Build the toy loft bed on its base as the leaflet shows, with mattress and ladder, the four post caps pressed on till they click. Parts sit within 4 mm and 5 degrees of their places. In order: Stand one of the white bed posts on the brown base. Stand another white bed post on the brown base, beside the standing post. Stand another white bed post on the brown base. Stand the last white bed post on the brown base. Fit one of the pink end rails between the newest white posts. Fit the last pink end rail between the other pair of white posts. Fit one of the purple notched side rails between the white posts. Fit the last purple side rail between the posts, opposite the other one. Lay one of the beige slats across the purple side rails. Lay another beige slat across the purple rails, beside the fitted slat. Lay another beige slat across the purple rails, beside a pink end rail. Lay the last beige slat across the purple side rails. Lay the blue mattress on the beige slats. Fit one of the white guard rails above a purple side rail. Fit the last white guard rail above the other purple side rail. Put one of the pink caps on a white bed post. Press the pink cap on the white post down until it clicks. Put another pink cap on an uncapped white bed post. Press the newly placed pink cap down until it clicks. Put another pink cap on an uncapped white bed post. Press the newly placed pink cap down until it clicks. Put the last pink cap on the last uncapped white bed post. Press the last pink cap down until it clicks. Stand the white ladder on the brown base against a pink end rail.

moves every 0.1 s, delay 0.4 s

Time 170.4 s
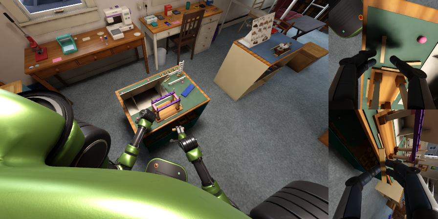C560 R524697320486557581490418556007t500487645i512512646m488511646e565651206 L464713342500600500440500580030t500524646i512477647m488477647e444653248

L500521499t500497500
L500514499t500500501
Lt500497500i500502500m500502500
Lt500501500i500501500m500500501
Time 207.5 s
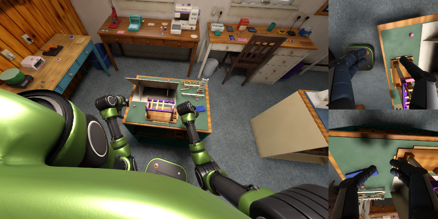C561 R543696343494598520400495496030t500476645i512523646m488523646e550652248 L429678348496600504537498593075t500547646i512455647m488454647e453654255

B502434555
B502431557
B502430558
B501431557
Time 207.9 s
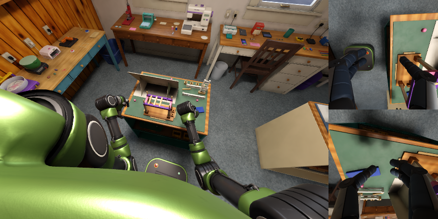C561 R542696344493598520400494496030t500476645i512523646m488523646e547652249 L427678349496600504537498593075t500547646i512455647m488454647e449654257

B501434554
B501438551
B501443548
B501449543
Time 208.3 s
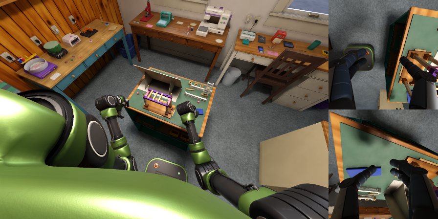C560 R542696344493598520400494496030t500476645i512523646m488523646e546652250 L427678349496600504537498593075t500547646i512455647m488454647e449654257

B501456536
B500464529
B500474522
B500483514
